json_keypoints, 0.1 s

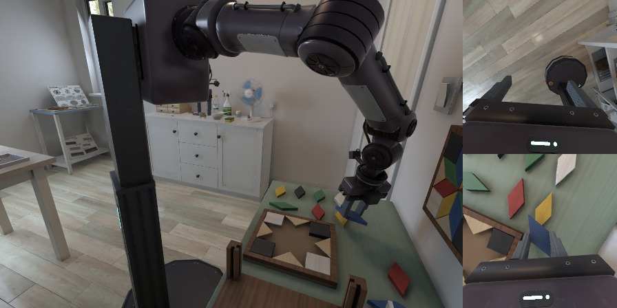R 399 -465 63, 11 23 -97, 91 -43 0, 37. L 339 365 244, 0 0 -100, 0 -100 0, 110. Base. Camera -201 -740 442, 51 79 -34, 84 -54 1
{"right": {"points": [385.1, -492.5, 178.4, 372.8, -452.4, 62.4, 424.6, -476.7, 62.6]}, "left": {"points": [339.4, 364.9, 364.2, 339.2, 299.9, 244.2, 339.2, 429.9, 244.1]}, "base": [0.0, 0.0, 0.000]}

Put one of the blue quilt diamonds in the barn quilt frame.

{"right": {"points": [369.1, -491.1, 177.8, 353.0, -454.1, 61.8, 403.2, -468.7, 62.0]}, "left": {"points": [339.2, 364.9, 364.2, 339.2, 299.8, 244.2, 339.2, 429.8, 244.1]}}
